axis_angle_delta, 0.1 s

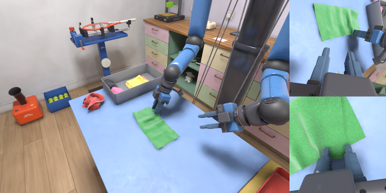R 463 -98 25, 32 -11 -94, -33 -94 0, 27. L 437 170 147, 32 -72 -61, -40 -69 60, 30. Base. Camera 850 402 607, -42 -66 -62, -83 56 -3

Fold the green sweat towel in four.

right position: 0.0 -0.1 -0.5; rotation: -0.14 0.33 0.93 0.3
base: 0.0 0.0 0.0
